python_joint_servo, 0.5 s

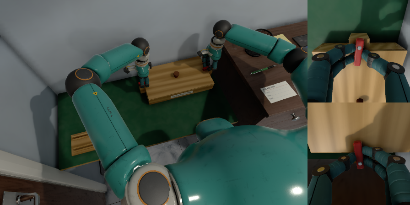R joints 72 45 -57 78 75 -91 41, 542 -199 69, 0 1 -100, 100 6 0, 8, tips 0 -12 144, 12 13 146, -12 14 146. L joints 95 44 -95 77 -81 70 48, 540 150 71, 1 2 -100, 100 -5 1, 9, tips 0 13 145, 12 -13 145, -12 -14 147. Torso joints 479. Base. Camera 10 218 814, 47 -10 -87, -26 -97 -3
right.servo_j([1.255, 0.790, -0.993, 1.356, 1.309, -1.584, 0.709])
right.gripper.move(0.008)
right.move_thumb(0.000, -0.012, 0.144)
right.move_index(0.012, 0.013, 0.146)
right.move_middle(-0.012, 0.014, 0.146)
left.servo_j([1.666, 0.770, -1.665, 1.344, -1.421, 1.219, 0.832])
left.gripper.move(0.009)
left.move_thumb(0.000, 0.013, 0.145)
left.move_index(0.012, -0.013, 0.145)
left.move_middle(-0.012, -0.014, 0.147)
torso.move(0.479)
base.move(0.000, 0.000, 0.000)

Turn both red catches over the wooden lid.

right.servo_j([1.247, 0.771, -0.968, 1.336, 1.289, -1.594, 0.958])
right.gripper.move(0.000)
right.move_thumb(0.000, 0.010, 0.132)
right.move_index(0.012, -0.005, 0.137)
right.move_middle(-0.012, -0.005, 0.137)
left.servo_j([1.668, 0.760, -1.668, 1.320, -1.409, 1.215, 1.084])
left.gripper.move(0.000)
left.move_thumb(0.000, -0.004, 0.137)
left.move_index(0.012, -0.001, 0.140)
left.move_middle(-0.012, 0.002, 0.139)
